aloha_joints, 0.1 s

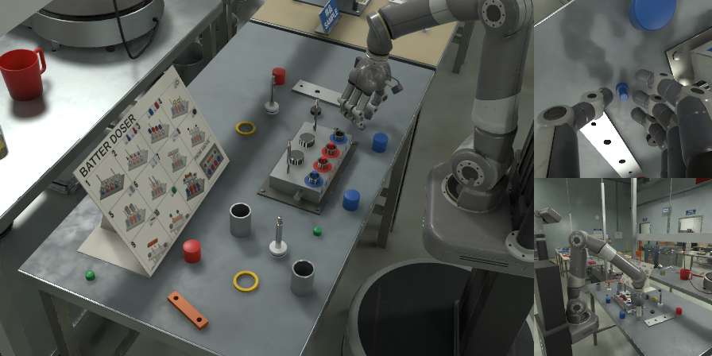R joints 27 1 -16 127 -8 61 -112, 358 -239 858, 7 8 -99, 67 73 11, 26, tips 0 -26 176, 30 24 178, 0 24 178, -30 24 178. Torso joints 574. Base. Camera 352 1274 2017, 13 -71 -69, -98 -20 3
[0.474, 0.024, -0.281, 2.216, -0.143, 1.065, -1.961, 0.17, 0.000, -0.026, 0.176, 0.030, 0.024, 0.178, 0.000, 0.024, 0.178, -0.030, 0.024, 0.178, 0.574, 0.000, 0.000, 0.000]

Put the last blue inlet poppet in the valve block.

[0.475, 0.023, -0.282, 2.218, -0.143, 1.064, -1.961, 0.13, 0.000, -0.020, 0.176, 0.030, 0.017, 0.178, 0.000, 0.020, 0.178, -0.030, 0.018, 0.178, 0.574, 0.000, 0.000, 0.000]
